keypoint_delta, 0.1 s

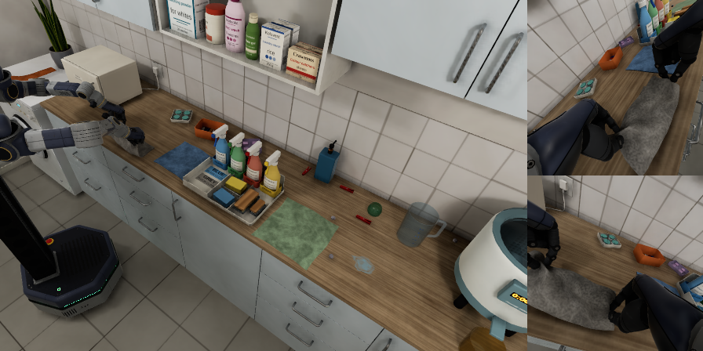R -584 1112 1336, -17 97 17, 69 -1 72, 0, tips 12 40 124, 16 54 125, 7 45 63, -10 43 56, -22 42 51. L -700 1108 1470, 7 99 -16, -93 1 -36, 0, tips 16 -38 123, 16 -57 124, 7 -45 62, -10 -43 56, -22 -42 51. Base. Camera 1197, 5 70 72, 100 -7 0

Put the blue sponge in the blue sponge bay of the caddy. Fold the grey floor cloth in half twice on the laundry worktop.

R495513509t504513495i503487495m500500501r500500500l500500500 L503521517493500498502500499t500493498i501508497m500500500r500500500l500500501 B500500500
